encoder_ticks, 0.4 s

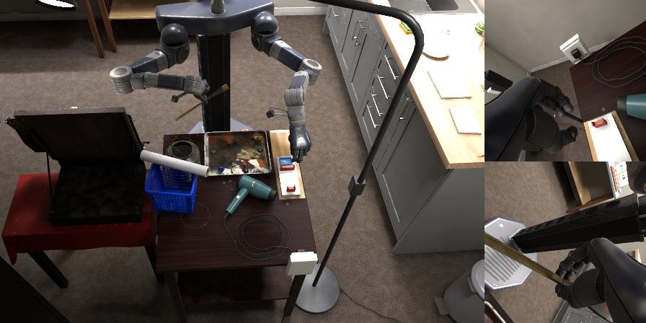R joints 50 94 -82 112 -43 97 52, 273 -120 173, 1 41 -91, -99 -11 -6, 7, tips 14 36 124, 24 57 125, 7 60 125, -10 43 57, -21 40 53. L joints 21 91 -67 53 58 -74 28, 714 162 225, 4 1 -100, -100 2 -4, 21, tips 15 -29 124, 23 -65 125, 6 -65 125, -10 -41 66, -21 -40 59. Torso joints 467. Base. Camera 1636 -310 1505, -58 16 -79, 24 97 2
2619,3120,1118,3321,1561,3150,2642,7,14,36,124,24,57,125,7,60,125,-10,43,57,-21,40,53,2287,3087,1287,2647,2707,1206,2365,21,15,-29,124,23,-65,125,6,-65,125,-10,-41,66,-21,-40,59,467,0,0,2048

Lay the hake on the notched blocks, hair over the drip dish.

2620,3119,1118,3321,1560,3150,2641,0,15,49,119,23,52,123,6,54,123,-11,42,56,-20,40,54,2285,3114,1276,2643,2726,1188,2378,21,15,-29,124,23,-64,125,6,-65,125,-10,-41,66,-21,-39,59,468,0,0,2048
